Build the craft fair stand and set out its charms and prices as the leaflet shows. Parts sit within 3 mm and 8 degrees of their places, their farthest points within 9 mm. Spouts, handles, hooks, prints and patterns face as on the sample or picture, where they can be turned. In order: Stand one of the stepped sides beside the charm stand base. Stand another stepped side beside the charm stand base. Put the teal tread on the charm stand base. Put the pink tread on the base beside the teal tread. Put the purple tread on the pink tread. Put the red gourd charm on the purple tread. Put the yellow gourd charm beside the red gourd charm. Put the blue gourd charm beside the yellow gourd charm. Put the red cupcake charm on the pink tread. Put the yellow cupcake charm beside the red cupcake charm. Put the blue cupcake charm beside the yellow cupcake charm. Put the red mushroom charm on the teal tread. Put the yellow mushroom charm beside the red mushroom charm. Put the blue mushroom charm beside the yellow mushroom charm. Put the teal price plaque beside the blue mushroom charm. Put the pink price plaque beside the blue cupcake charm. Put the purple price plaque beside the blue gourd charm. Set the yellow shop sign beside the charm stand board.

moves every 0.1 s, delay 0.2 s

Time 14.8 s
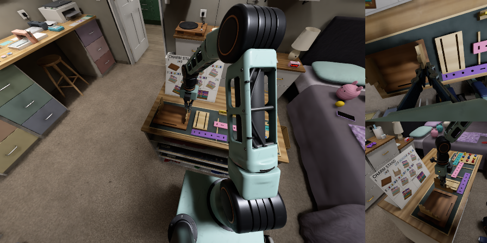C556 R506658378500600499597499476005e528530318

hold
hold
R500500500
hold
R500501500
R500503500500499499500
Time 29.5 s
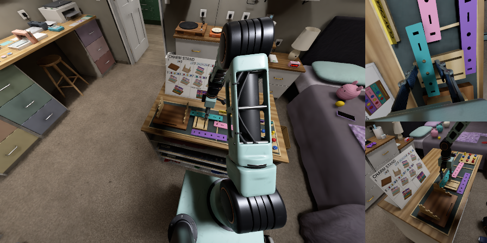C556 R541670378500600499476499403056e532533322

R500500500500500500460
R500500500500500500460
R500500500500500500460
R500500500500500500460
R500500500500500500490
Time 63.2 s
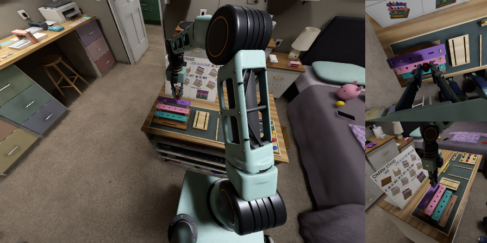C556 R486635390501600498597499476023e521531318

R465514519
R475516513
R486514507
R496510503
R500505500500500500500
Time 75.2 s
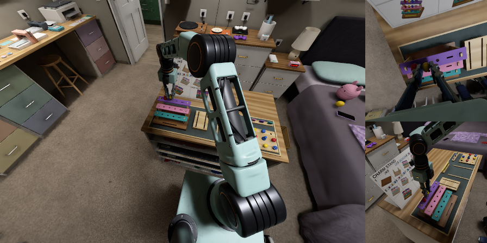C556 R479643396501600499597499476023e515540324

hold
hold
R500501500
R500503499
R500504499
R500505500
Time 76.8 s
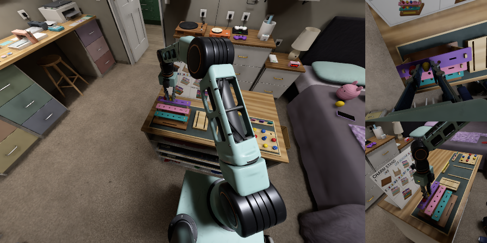C556 R479649396501600500597499476028e515542325

hold
R500494500
R500487500
R500477499
R500471499
R505473498
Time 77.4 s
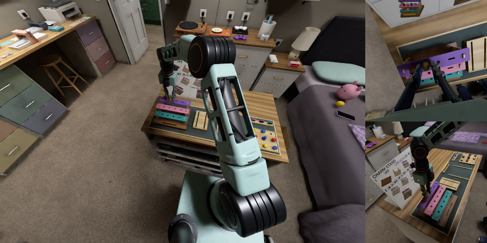C556 R479646396501600500597499476028e516541324

R512479495500500500512
R525485490
R538488485
R546492481
R548496480
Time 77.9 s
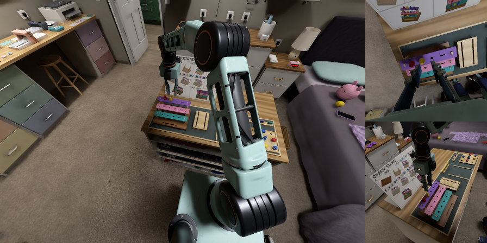C556 R487633393501600500597499476041e523529317

R549499480
R549501480
R549502479
R548502480
R549503480
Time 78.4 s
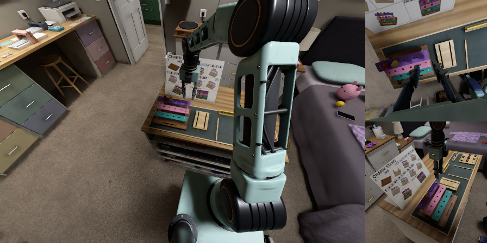C556 R514631382500600500597500476040e536517307

R549505480
R548505480
R548505480
R549506480
R549507480
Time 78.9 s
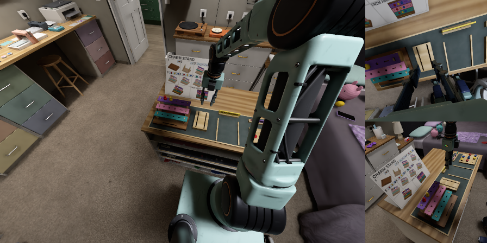C556 R538633372500600500597500476040e544513300

R548508481
R549509480
R548509480
R548509480
R548510480
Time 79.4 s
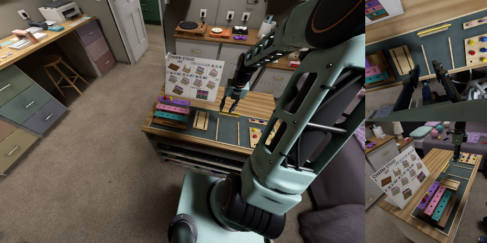C556 R567638359500600500597500476040e556511293

R547512480499500500500
R548513480
R548513481e526508496
R547514480
R547516480
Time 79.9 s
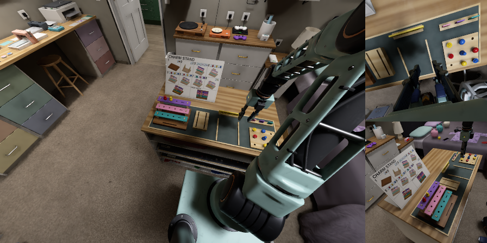C556 R591643349499600499597501476040e565513292

R546518481
R545521482
R541525483
R535529486
R522530491
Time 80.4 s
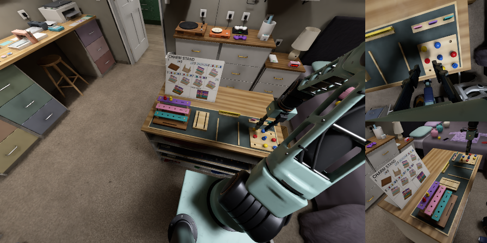C556 R619654338499600499597501476040e584521291

R511529495
R504524499
R501518500
R500513500
R500509500
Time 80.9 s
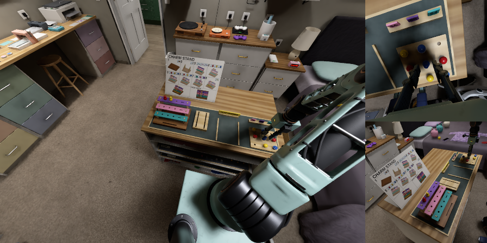C556 R627669334499600499597501476040e592530294

R499505500
hold
hold
hold
R500499501500500500460
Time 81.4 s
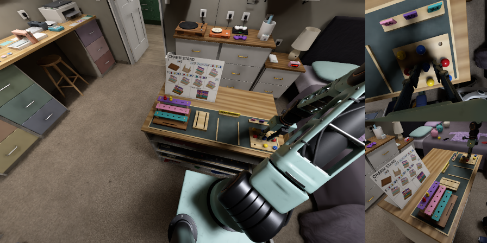C556 R627673334499600499597501476040e592532295

hold
R500500500
hold
hold
hold
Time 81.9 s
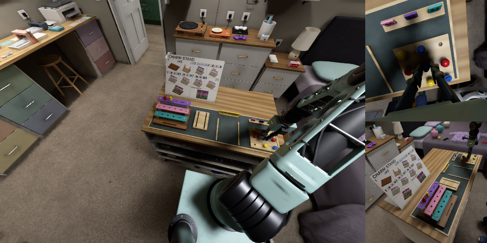C556 R627672334499600500597501476024e592532295

R500499500
R500494500
R499487500
R495475502
R489465505
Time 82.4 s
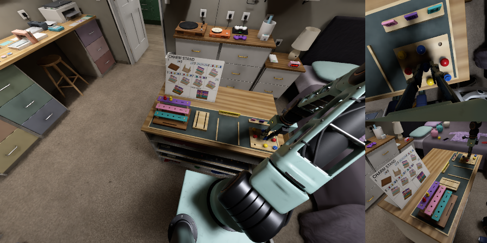C556 R627671334499600499597501476023e592531295

R477462510
R467464514
R460469517
R457474518
R455478519
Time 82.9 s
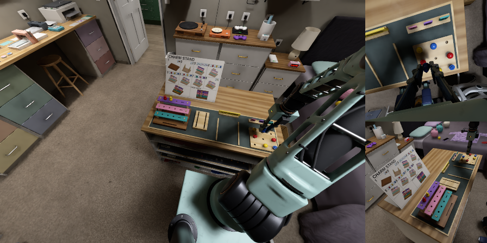C556 R615652339500600500597500476023e581520291

R454481520
R453484521
R452486521
R451487521
R451488521
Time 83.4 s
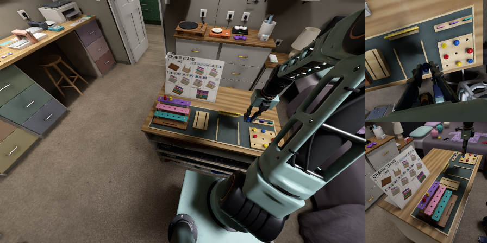C556 R590641350500600499597500476023e565512291

R451490521
R451491521
R450492521
R451493521
R451494521
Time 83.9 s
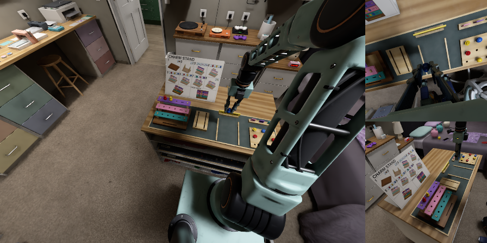C556 R560635363500600499597500476023e552511295

R451495522
R449497522
R449497521
R451498521
R451499521
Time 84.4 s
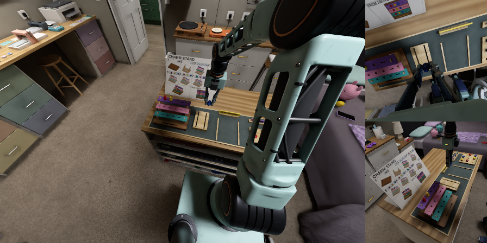C556 R533632375500600499597499476023e542514302

R451501521
R450502521e483517520
R450504521
R452507521
R457511519
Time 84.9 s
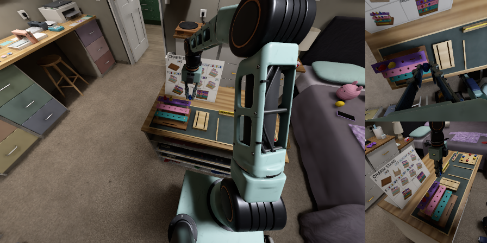C556 R505633387501600499597499476023e531524313

R465514515
R478517510
R488519505
R496517502
R499512500
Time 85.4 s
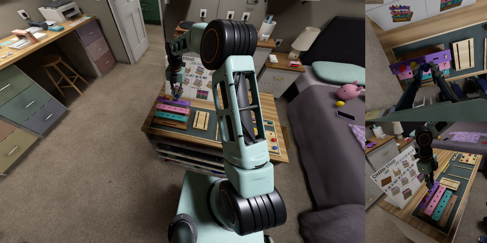C556 R490640394501600499597499476023e522533321

R500506500
hold
hold
hold
R500501501
R500502501
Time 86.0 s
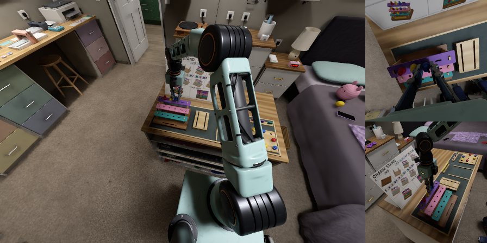C556 R489645394500600499597500476023e521536322

R500504500
R500505500500500501500
R500507500
R500509500
R500506500
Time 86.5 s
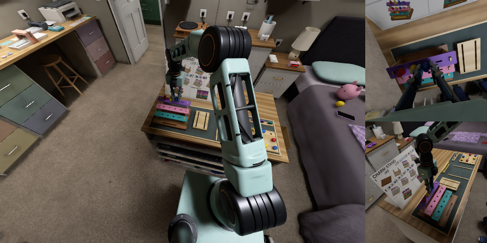C556 R489646394500600499597500476023e522537323

hold
hold
R501501500
R501500500500500500510
R500500500500500500505
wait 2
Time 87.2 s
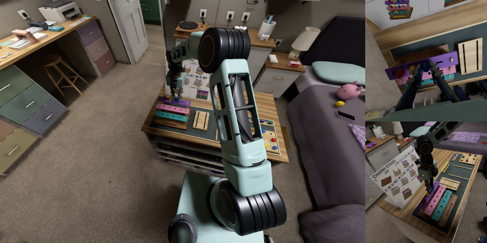C556 R489648394499600499597500476028e522537323

hold
hold
R500493500
R500485500
R500475500
R502467499
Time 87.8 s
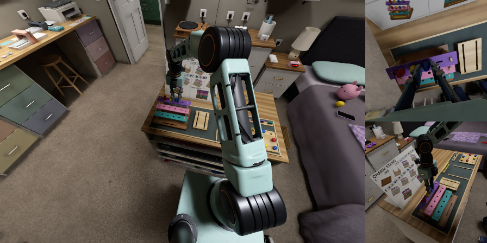C556 R489645394499600499597500476028e522536322

R509467496
R518472492499500500512
R532481486
R544488480
R549495478
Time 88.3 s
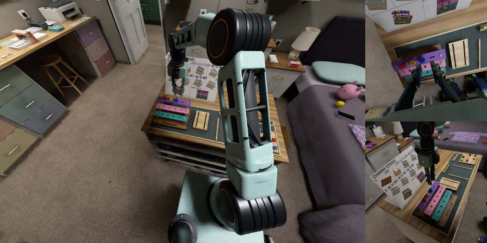C556 R495630391499600499597501477028e525529317

R550500478
R550504478
R551506478500500499500
R550508478
R549509478
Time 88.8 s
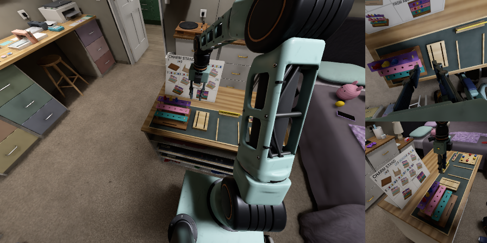C556 R524630378499600499597501476040e540515304

R548510478
R549511478
R550512478
R550513479
R549514478
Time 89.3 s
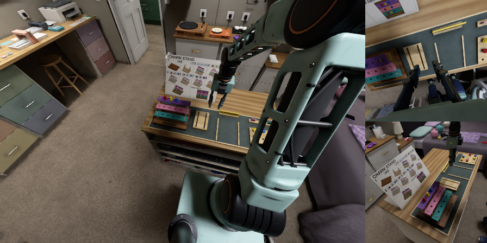C556 R549635367499600499597501476040e547512298

R548515478
R549516478
R549516479
R547517479e525506497
R546518479
